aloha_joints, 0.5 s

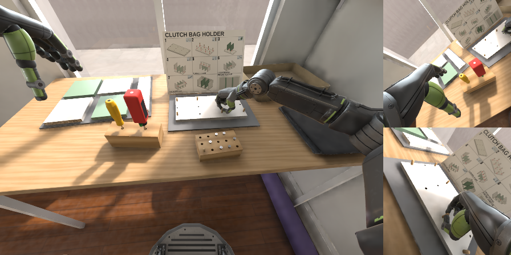R joints 85 42 -86 88 77 -50 14, 596 -137 37, 6 4 -100, 81 58 7, 0, tips 18 35 106, 19 54 108, 7 45 63, -10 43 56, -22 42 51. L joints 140 67 -93 116 98 -96 50, 382 280 306, 0 0 -100, -100 0 0, 96, tips 15 12 123, 21 -106 124, 4 -106 125, -13 -107 122, -28 -104 102. Torso joints 288. Base. Head 0 47. Camera 101 1 456, 68 0 -73, 0 -100 0
[2.437, 1.171, -1.620, 2.030, 1.717, -1.670, 0.865, 1.00, 0.015, 0.012, 0.123, 0.021, -0.106, 0.124, 0.004, -0.106, 0.125, -0.013, -0.107, 0.122, -0.028, -0.104, 0.102, 1.475, 0.730, -1.495, 1.535, 1.341, -0.874, 0.242, 0.00, 0.018, 0.035, 0.106, 0.019, 0.054, 0.108, 0.007, 0.045, 0.063, -0.010, 0.043, 0.056, -0.022, 0.042, 0.051, 0.288, 0.000, 0.000, 0.000, 0.001, 0.823]

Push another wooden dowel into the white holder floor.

[2.436, 1.169, -1.621, 2.028, 1.716, -1.669, 0.865, 1.00, 0.015, 0.012, 0.123, 0.021, -0.106, 0.124, 0.004, -0.106, 0.125, -0.013, -0.107, 0.122, -0.028, -0.104, 0.102, 1.455, 0.731, -1.499, 1.536, 1.325, -0.856, 0.244, 0.00, 0.022, 0.061, 0.089, 0.025, 0.033, 0.091, 0.007, 0.045, 0.064, -0.010, 0.043, 0.056, -0.022, 0.042, 0.052, 0.288, 0.000, 0.000, 0.000, -0.001, 0.822]
